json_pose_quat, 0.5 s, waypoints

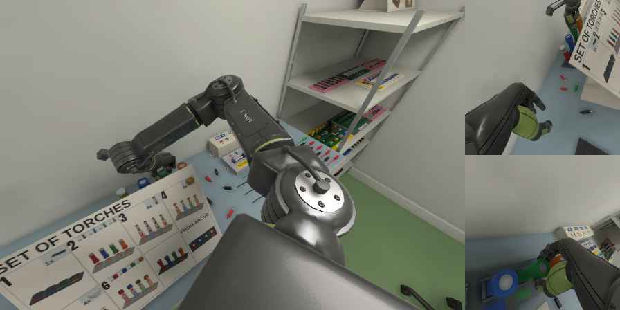R 490 -284 127, -1 0 -100, 34 -94 0, 30, tips 14 24 124, 24 70 126, 6 69 125, -10 41 57, -22 41 52. L 557 195 232, 0 0 -100, -50 87 0, 13, tips 15 -27 124, 15 -66 125, 7 -44 74, -10 -40 66, -21 -39 60. Base. Head -59 44. Camera 67 -70 619, 37 -62 -70, -86 -51 0
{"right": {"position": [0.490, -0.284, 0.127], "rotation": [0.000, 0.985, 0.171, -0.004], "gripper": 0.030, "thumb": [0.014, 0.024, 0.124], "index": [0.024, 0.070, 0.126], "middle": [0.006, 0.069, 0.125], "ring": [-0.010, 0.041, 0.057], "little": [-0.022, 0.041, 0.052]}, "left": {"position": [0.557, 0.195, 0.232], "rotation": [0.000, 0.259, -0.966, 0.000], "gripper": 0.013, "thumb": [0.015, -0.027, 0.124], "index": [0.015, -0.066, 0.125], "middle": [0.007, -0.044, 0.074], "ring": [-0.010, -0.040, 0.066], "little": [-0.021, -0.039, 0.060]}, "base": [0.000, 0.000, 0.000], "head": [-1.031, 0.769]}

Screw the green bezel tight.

{"right": {"position": [0.490, -0.283, 0.126], "rotation": [0.006, 0.973, -0.229, -0.001], "gripper": 0.016, "thumb": [0.016, 0.031, 0.123], "index": [0.023, 0.066, 0.125], "middle": [0.006, 0.068, 0.124], "ring": [-0.010, 0.043, 0.056], "little": [-0.022, 0.042, 0.052]}, "left": {"position": [0.557, 0.196, 0.231], "rotation": [0.000, 0.259, -0.966, 0.001], "gripper": 0.012, "thumb": [0.016, -0.027, 0.124]}, "head": [-1.029, 0.769]}
